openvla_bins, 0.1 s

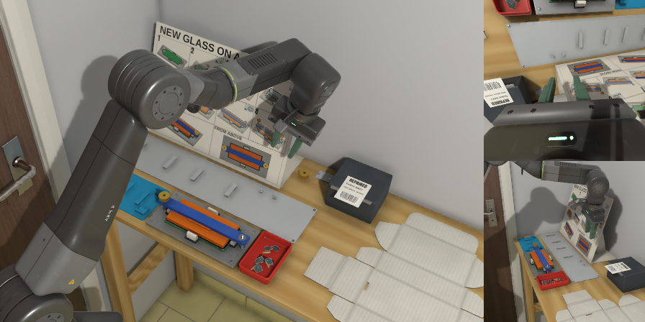R 95 -32 1327, -23 58 78, -82 -55 16, 35. Camera 1051, 2 -72 -69

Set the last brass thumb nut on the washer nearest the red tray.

141 130 136 140 109 104 82
